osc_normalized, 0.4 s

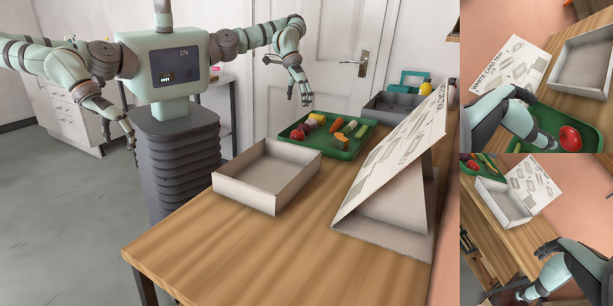R 423 -300 1039, 0 0 -100, 87 50 0, 65, tips 13 0 105, 18 77 106, 4 78 105. L 428 282 1028, 0 0 -100, -99 11 0, 71, tips 13 3 105, 18 -81 105, 4 -81 106. Base. Camera 1101 -407 1315, -76 47 -45, 54 84 -4

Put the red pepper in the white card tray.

[0.000, 0.000, 0.000, 0.000, 0.000, 0.000, -0.63, 0.000, 0.000, 0.000, 0.000, 0.000, 0.000, 0.000, 0.000, 0.000, -0.045, 0.093, -0.168, 0.008, -0.006, 0.442, -0.77, 0.000, 0.000, 0.000, 0.000, 0.000, 0.000, 0.000, 0.000, 0.000, 0.000, 0.000, 0.000]
